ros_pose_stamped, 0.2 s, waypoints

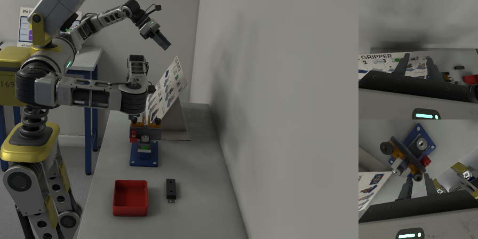R 347 56 170, 0 0 -100, -52 -86 0, 30. L 462 297 390, 75 -19 -64, -24 -97 0, 45. Base. Camera 391 -1369 821, 8 90 -42, 100 -5 8
right_pose: {position: {x: 0.3469, y: 0.0557, z: 0.1696}, orientation: {x: 0.963, y: -0.268, z: 0.000, w: 0.001}}
right_gripper: {position: 0.0304}
left_pose: {position: {x: 0.4617, y: 0.2968, z: 0.3901}, orientation: {x: 0.899, y: -0.111, z: 0.421, w: 0.051}}
left_gripper: {position: 0.0454}
base: {forward: 0.0000, left: 0.0000, turn_left: 0.000}

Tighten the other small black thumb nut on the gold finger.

right_pose: {position: {x: 0.3474, y: 0.0554, z: 0.1698}, orientation: {x: 0.999, y: -0.036, z: 0.000, w: 0.001}}
left_pose: {position: {x: 0.4618, y: 0.2967, z: 0.3899}, orientation: {x: 0.899, y: -0.111, z: 0.421, w: 0.051}}
